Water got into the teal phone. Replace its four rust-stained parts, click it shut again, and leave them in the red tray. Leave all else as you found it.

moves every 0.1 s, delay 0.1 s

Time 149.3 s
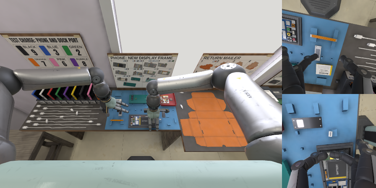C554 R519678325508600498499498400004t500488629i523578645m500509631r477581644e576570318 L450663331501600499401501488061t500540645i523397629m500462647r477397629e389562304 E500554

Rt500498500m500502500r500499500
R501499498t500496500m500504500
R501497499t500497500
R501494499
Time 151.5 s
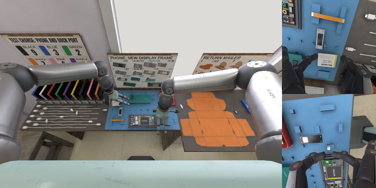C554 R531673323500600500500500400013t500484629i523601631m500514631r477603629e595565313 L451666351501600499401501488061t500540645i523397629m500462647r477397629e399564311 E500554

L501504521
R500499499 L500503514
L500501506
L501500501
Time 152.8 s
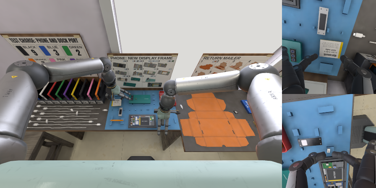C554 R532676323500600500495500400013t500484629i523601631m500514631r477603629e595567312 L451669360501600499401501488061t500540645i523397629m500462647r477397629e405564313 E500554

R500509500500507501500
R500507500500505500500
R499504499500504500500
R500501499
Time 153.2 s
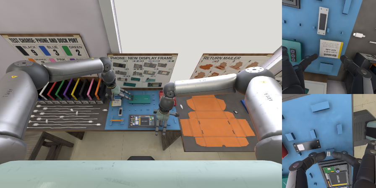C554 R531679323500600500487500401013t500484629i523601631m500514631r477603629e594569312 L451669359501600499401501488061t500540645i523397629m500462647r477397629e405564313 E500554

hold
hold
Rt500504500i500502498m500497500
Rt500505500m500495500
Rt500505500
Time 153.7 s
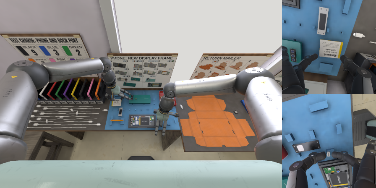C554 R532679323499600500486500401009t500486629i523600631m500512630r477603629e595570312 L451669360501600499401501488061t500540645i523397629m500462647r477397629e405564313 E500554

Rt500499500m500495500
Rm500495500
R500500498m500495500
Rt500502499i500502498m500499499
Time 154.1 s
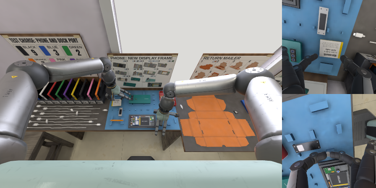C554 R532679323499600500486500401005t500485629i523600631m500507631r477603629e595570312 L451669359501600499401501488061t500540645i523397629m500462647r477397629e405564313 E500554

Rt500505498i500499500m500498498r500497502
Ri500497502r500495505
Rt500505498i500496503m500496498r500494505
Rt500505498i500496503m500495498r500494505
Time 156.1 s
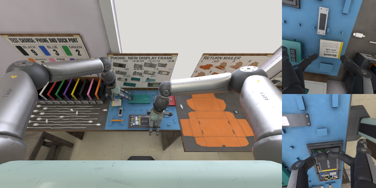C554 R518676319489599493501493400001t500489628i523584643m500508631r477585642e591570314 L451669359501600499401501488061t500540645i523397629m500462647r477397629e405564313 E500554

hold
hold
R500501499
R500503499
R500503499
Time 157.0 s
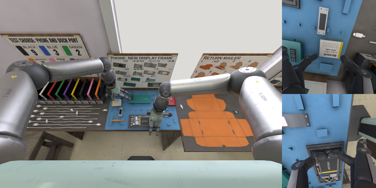C554 R518678319489599493501493400001t500489629i523584643m500508631r477581644e591571313 L451669359501600499401501488061t500540645i523397629m500462647r477397629e405564313 E500554

R501500501t500502499r500497501
R501500501502501500500
R501500499504501500500
R502501498504500500500
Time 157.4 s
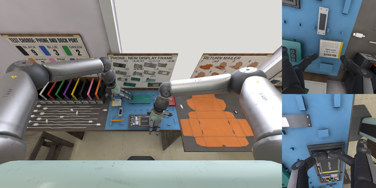C554 R519678320489599496500496400002t500489628i523584643m500508631r477579644e591571313 L451669360501600499401501488061t500540645i523397629m500462647r477397629e405564313 E500554

R502501498503500499500
R501501498503501496500
R500501498502501493500
R500500498501500492500
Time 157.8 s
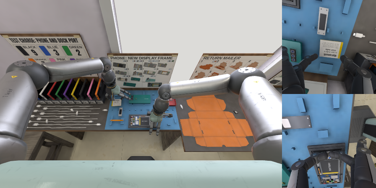C554 R519678320494600500499500400002t500489628i523584643m500508631r477579645e588571315 L451669360501600499401501488061t500540645i523397629m500462647r477397629e405564313 E500554

R500500499500500494500
R500500499500500497500t500502500m500492494r500499501
hold
R501500499
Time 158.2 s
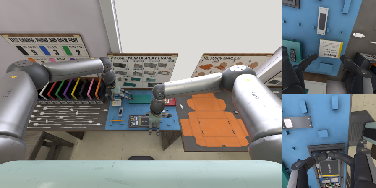C554 R519678319499600500500500400002t500488628i523584643m500508631r477578645e584570316 L452669360501600499401501488061t500540645i523397629m500462647r477397629e405564313 E500554

hold
hold
Rt500501500i500503498m500495496
R500499499t500501500i500501500m500499499
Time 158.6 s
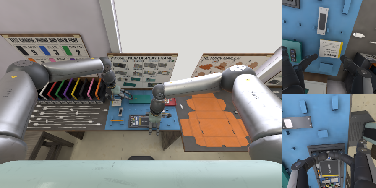C554 R519678319499600500500500400002t500488628i523584643m500508631r477578645e584570316 L452669360501600499401501488061t500540645i523397629m500462647r477397629e405564313 E500554

Rt500499500m500501500
hold
Rt500498500m500501500
Rt500498500i500499501m500502500
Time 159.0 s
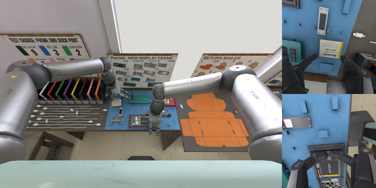C554 R519678319499600500500500400003t500488628i523584643m500509631r477578645e584570316 L451669359501600499401501488061t500540645i523397629m500462647r477397629e405564313 E500554

R500498499t500495500i500503498m500505500r500505498
R500497499m500505500
R500494499i500507495r500509495
R501492499t500499501i500509494r500513491
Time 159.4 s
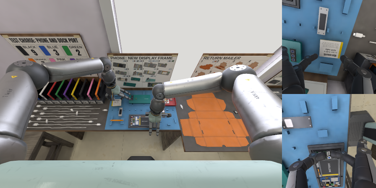C554 R519677319499600500500500400012t500484628i523584643m500513631r477583643e584570316 L451669359501600499401501488061t500540645i523397629m500462647r477397629e405564313 E500554

R501489499i500515490m500501500r500514490
R500489499i500512491m500501500r500513491
R500492499i500507494r500509493
R500497499i500508493r500506495
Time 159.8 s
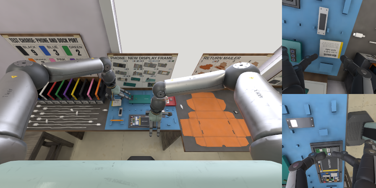C554 R519673319499600500500500400013t500483629i523596635m500514631r477599633e585568316 L451669360501600499401501488061t500540645i523397629m500462647r477397629e405564313 E500554

Rr500504497
hold
hold
R500504499
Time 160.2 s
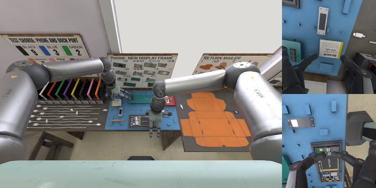C554 R519673319499600500500500400013t500483629i523602630m500515631r477603629e585568316 L451669359501600499401501488061t500540645i523397629m500462647r477397629e405564313 E500554

R500508499
R500509500
R500508500500499500500
R500506499
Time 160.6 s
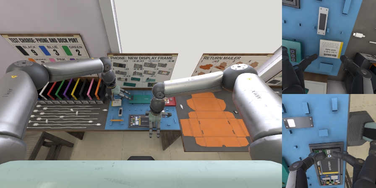C554 R519677319500600500500500400013t500483629i523602629m500515631r477603629e584570316 L451669359501600499401501488061t500540645i523397629m500462647r477397629e405564313 E500554

R500503499
R500501499501500500500
hold
hold
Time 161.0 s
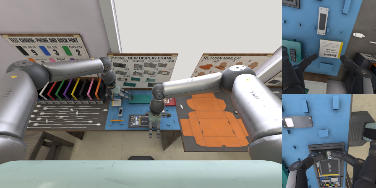C554 R519678320500600501501501400013t500484629i523602629m500515631r477603629e584571316 L451669360501600499401501488061t500540645i523397629m500462647r477397629e405564313 E500554

hold
Rt500502500m500497500
Rt500504501m500495500
Rm500495500
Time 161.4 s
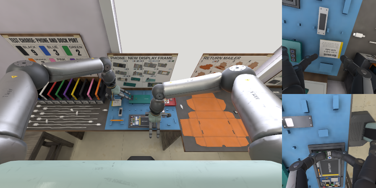C554 R519678319500600501501501400010t500485629i523602629m500513631r477603629e584571316 L451669360501600499401501488061t500540645i523397629m500462647r477397629e405564313 E500554

Rt500504501m500495500
Rt500504500m500495500
Rt500504500m500495500
Rt500500499m500498499
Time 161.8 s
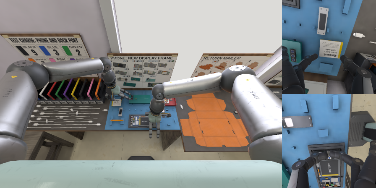C554 R519678319500600501501501400003t500488630i523602629m500509631r477603629e584571316 L451669360501600499401501488061t500540645i523397629m500462647r477397629e405564313 E500554

Rt500502498i500497502m500495497r500498502
Rt500502497i500494505m500495496r500495505
Rt500505497i500494505m500493496r500494505
Ri500494505r500493505
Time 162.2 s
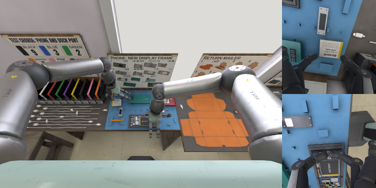C554 R519678319500600501501501400002t500488629i523598633m500508631r477599633e584571316 L451669360501600499401501488061t500540645i523397629m500462647r477397629e405564313 E500554

Rt500504498i500494505r500494505
Ri500493505r500493505
Ri500493504r500493504
Ri500493504r500494504
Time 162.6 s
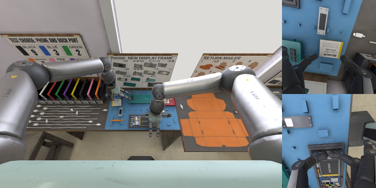C554 R519678319500600501501501400002t500488629i523590639m500508631r477590639e584571316 L451669360501600499401501488061t500540645i523397629m500462647r477397629e405564313 E500554

Ri500493504r500493504
R500498499498500503500i500493504r500493504
R500494498494500509500i500493504
R500493498493500510500i500494503r500496502
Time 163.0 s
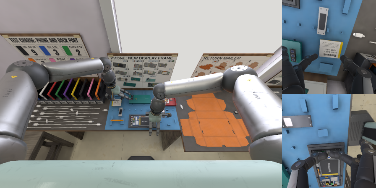C554 R519677319494600496501496400002t500488629i523582643m500508631r477583643e588570315 L452669359501600499401501488061t500540645i523397629m500462647r477397629e405564313 E500554

R501496498496500506500i500495502r500496502
hold
hold
hold
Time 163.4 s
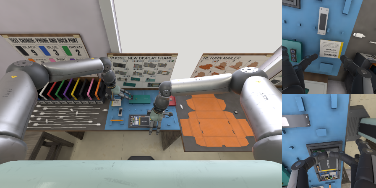C554 R518676319489599493501493400002t500488629i523577645m500508631r477580645e591570313 L451669360501600499401501488061t500540645i523397629m500462647r477397629e405564313 E500554

hold
hold
R501502500
R500504500
R499503500
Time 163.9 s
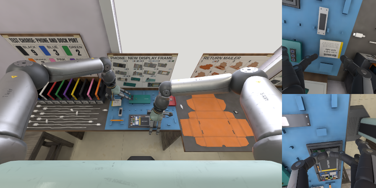C554 R519677319489599493501493400002t500488629i523577645m500508631r477579645e591571313 L451669360501600499401501488061t500540645i523397629m500462647r477397629e405564313 E500554

R500501500
R500501499
Re497498502
R500500500
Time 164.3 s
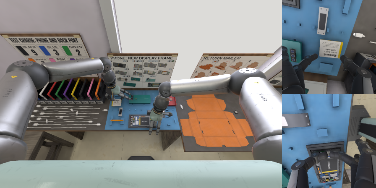C554 R518678319489599493501493400003t500488629i523577645m500508631r477579645e591571313 L451669360501600499401501488061t500540645i523397629m500462647r477397629e405564313 E500554

R501500501
R501500500502501500500
R502500499504501500500
R502501498504500500500
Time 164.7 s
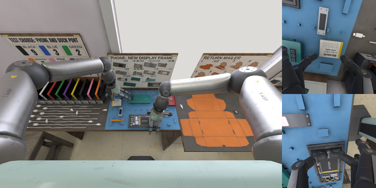C554 R518678320488599495500495400003t500488629i523577645m500508631r477579645e591570313 L451669360501600499401501488061t500540645i523397629m500462647r477397629e405564313 E500554

R502501498504500499500
R501500498503500496500
R500500498502500493500
R500501499501501493500
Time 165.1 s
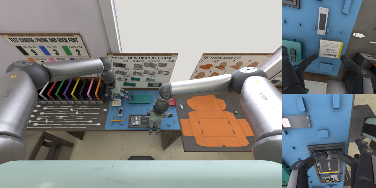C554 R519678320492600500500500400003t500488629i523577645m500508631r477579645e588570315 L451669360501600499401501488061t500540645i523397629m500462647r477397629e405564313 E500554

R500500499500501494500
R500500499500500496500
hold
hold
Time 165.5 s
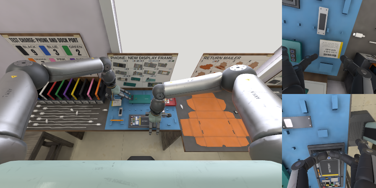C554 R519678319500600501500501400003t500488629i523577645m500508631r477579645e583570316 L452669360501600499401501488061t500540645i523397629m500462647r477397629e405564313 E500554

hold
Rt500503498m500495498r500499500
R500499499t500501499m500499499
Rt500499500m500501500r500501500
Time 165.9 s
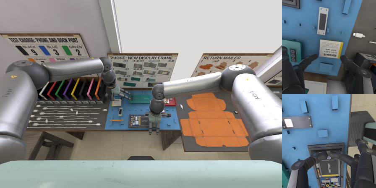C554 R519678319500600501500501400003t500488629i523577645m500508631r477578645e583570316 L451669360501600499401501488061t500540645i523397629m500462647r477397629e405564313 E500554

Rr500501500
Rt500498500m500501500
Rt500498500m500502500
R500498499t500495500i500512494m500506500r500511494
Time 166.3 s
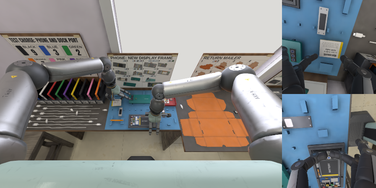C554 R519678319500600500500500400004t500487629i523577645m500509631r477580645e583570316 L451669359501600499401501488061t500540645i523397629m500462647r477397629e405564313 E500554

R500497499r500512493
R501495499t500497500i500514492m500504500r500512493
R501492499t500499500i500513492r500510493
R500489499i500512492r500510492
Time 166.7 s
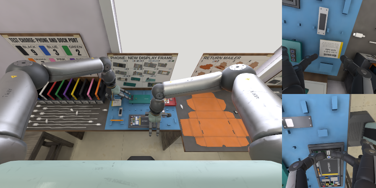C554 R519676319500600501500501400013t500483629i523590639m500514631r477591638e584569316 L451669359501600499401501488061t500540645i523397629m500462647r477397629e405564313 E500554

R500488499i500509493r500508493
R500492499i500505495r500507494
Rt500501500i500503497
hold
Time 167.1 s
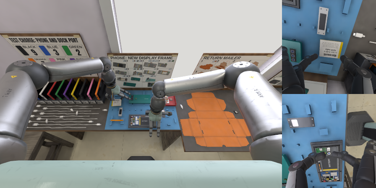C554 R519673319500600501500501400014t500483629i523598633m500514631r477601631e584567317 L451669360501600499401501488061t500540645i523397629m500462647r477397629e405564313 E500554

hold
hold
R504493499t500497500m500504500
R511487500500499500500t500494500m500506500
R524489502500498500500
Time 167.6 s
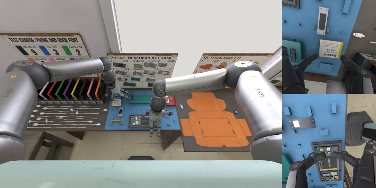C554 R521670319500600501500501400017t500482629i523599632m500517631r477602629e587565316 L452669359501600499401501488061t500540645i523397629m500462647r477397629e405564313 E500554

R538496503500498499500
R548499504500497499500
R552501505500496499500e538490481
R553501505499496499500e536490479
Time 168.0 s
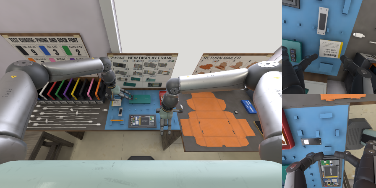C554 R540669322501600500505500400024t500478629i523599632m500520631r477602629e602562309 L451669359501600499401501488061t500540645i523397629m500462647r477397629e405564313 E500554

R555500506499497499500i500504496e536490476
R554501506500497498500
R553501506500496498500
R554501505500496499500
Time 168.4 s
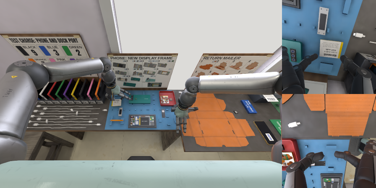C554 R564670325503600500510499401025t500478629i523599632m500520631r477602629e617558298 L451669360501600499401501488061t500540645i523397629m500462647r477397629e405564313 E500554

R553500505500497499500
R554500506500497498500
R553500506500497498500
R553501505500496499500e515494480
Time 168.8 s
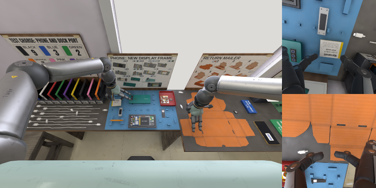C554 R587671328505600499515499401025t500478629i523599633m500520631r477602629e628556287 L451669360501600499401501488061t500540645i523397629m500462647r477397629e404564313 E500554

R553501505500496499500
R553500506500497498500
R553500506500497498500
R552500506500496498500
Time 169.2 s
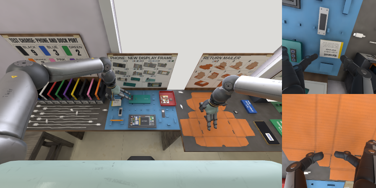C554 R611671331507600499521498402025t500478629i523599633m500520631r477602629e633555279 L451669360501600499401501488061t500540645i523397629m500462647r477397629e404564313 E500554

R553500505500496498500e505505490
R552500505500497498500
R552501505501497498500
R552500506501496499500
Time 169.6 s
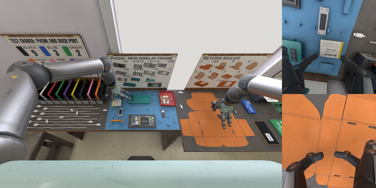C554 R634673334509600499526497403025t500478629i523599633m500520631r477602629e635556274 L451669360501600499401501488061t500540645i523397629m500462647r477397629e404564313 E500554

R553500506500496498500
R552500506500497498500
R552500506500497498500
R547499505501497498500
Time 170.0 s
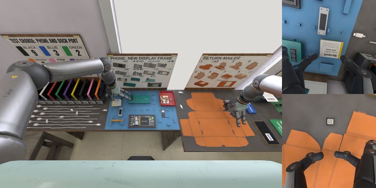C554 R658673337511599499531496405025t500478629i523599633m500520631r477602629e633559278 L451669360501600499401501488061t500540645i523397629m500462647r477397629e404564313 E500554

R541500504501497498500
R528505503
R515508501500498499500
R505505499
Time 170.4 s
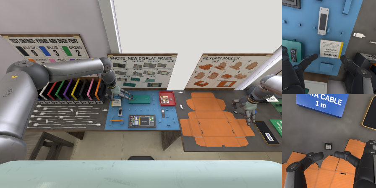C554 R671676338512599500534496406025t500478629i523599633m500520631r477602629e628564283 L451669360501600499401501488061t500540645i523397629m500462647r477397629e404564313 E500554

R501501499
hold
hold
hold
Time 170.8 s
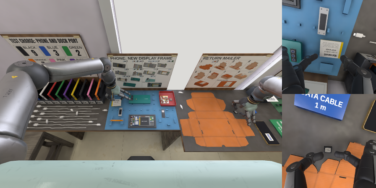C554 R672677338512599500535496406025t500478629i523599633m500520631r477602629e628564284 L451669360501600499401501488061t500540645i523397629m500462647r477397629e404564313 E500554

hold
R498498499
R497497499
hold
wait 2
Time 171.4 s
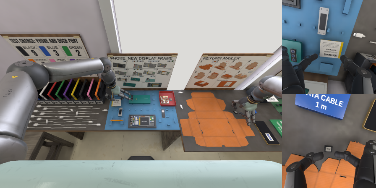C554 R672676338512599500535496406025t500478629i523599633m500520631r477602629e628564284 L451669360501600499401501488061t500540645i523397629m500462647r477397629e404564313 E500554

hold
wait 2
R500504499500506500500
R501510500500511499500
R500511500500511499500
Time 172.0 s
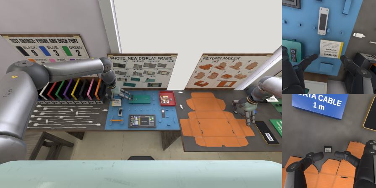C554 R672679339513599499527496404025t500478629i523599633m500520631r477602629e626567286 L451669360501600499401501488061t500540645i523397629m500462647r477397629e404564313 E500554

R500508500500509500500
R500503499501505500500
hold
hold
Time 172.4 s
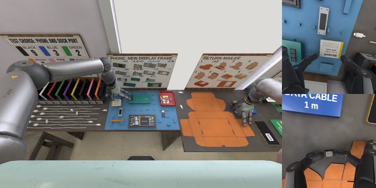C554 R673682339513599499519496402025t500478629i523599633m500520631r477602629e624570287 L451669359501600499401501488061t500540645i523397629m500462647r477397629e404564313 E500554

R499498498500500500500
hold
hold
hold
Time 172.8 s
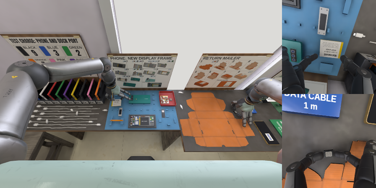C554 R673682339512599499519496402025t500478629i523599633m500520631r477602629e624570288 L451669360501600499401501488061t500540645i523397629m500462647r477397629e404564313 E500554

R498499498
R498501498
R499502498
R499498499
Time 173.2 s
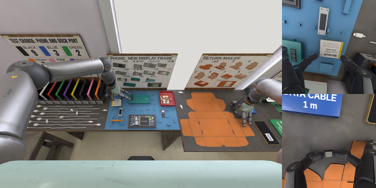C554 R673682339513599499519496402025t500478628i523599633m500520631r477603629e624571288 L451669360501600499401501488061t500540645i523397629m500462647r477397629e404564313 E500554

hold
hold
hold
R498498498
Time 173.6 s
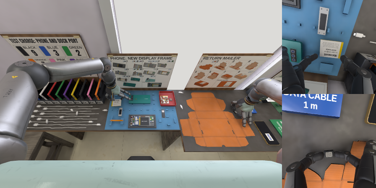C554 R673682339513599498519496402025t500478629i523599633m500520631r477603629e624570288 L451669360501600499401501488061t500540645i523397629m500462647r477397629e404564313 E500554

hold
hold
R499499498
R499501498
R499502498
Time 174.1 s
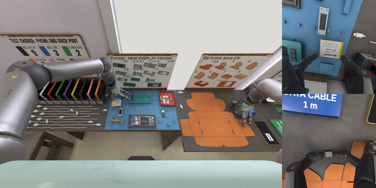C554 R673682339513599499519496402025t500478628i523599633m500520631r477603629e624571288 L451669360501600499401501488061t500540645i523397629m500462647r477397629e404564313 E500554

R499498498
hold
hold
hold
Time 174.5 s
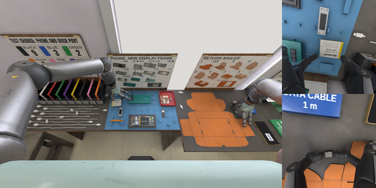C554 R673682339512599499519496402025t500478629i523599633m500520631r477603629e624570288 L451669360501600499401501488061t500540645i523397629m500462647r477397629e404564313 E500554

hold
hold
R498498498499500500500
R499497498
hold
